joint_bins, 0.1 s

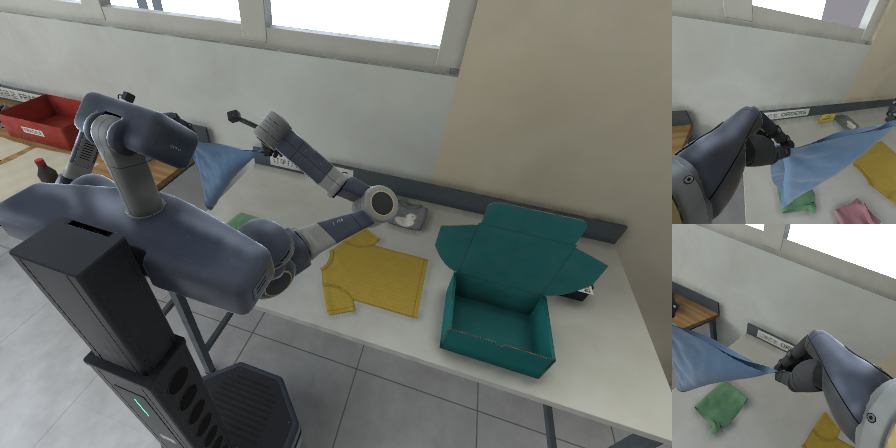R joints 32 99 -50 109 70 -88 73, 463 -16 402, 18 40 -90, 96 10 24, 0, tips 15 43 125, 22 51 126, 4 48 125, -12 47 121, -28 49 110. L joints 74 75 -42 101 102 -80 37, 459 259 384, 9 -72 -69, -99 0 -13, 2, tips 11 -45 124, 22 -52 126, 4 -73 126, -13 -73 122, -27 -75 109. Torso joints 544. Base. Camera -334 -491 923, 72 22 -66, 33 -94 4

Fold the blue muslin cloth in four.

128 128 128 128 128 128 128 0 128 128 128 128 128 128 128 128 128 128 128 128 128 128 128 128 128 128 128 128 128 128 0 128 128 128 128 128 128 128 128 128 128 128 128 128 128 128 128 128 128 128
